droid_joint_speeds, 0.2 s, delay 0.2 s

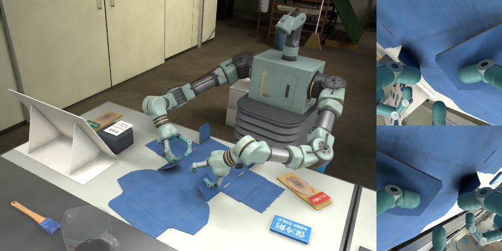R joints 61 33 -42 77 -118 96 95, 618 -139 65, 16 69 -70, 0 71 70, 48, tips 0 -33 135, 27 16 133, -27 16 132. L joints 69 15 -55 66 -115 87 100, 626 -32 65, 6 -71 -70, 10 71 -70, 48, tips 0 33 134, 27 -16 133, -27 -16 133. Torso joints 259. Base. Camera 1427 499 803, -70 -52 -49, -61 79 4

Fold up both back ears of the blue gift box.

[0.22, 0.17, -0.09, 0.21, -0.06, 0.22, 0.16, 0.67, 0.000, 0.007, -0.002, 0.000, 0.000, 0.000, 0.000, 0.000, 0.000, 0.21, 0.16, -0.08, 0.28, -0.07, 0.20, 0.23, 0.66, 0.000, 0.000, 0.000, 0.000, 0.000, 0.000, 0.000, 0.000, 0.000, 0.000, 0.000, 0.000, 0.00]
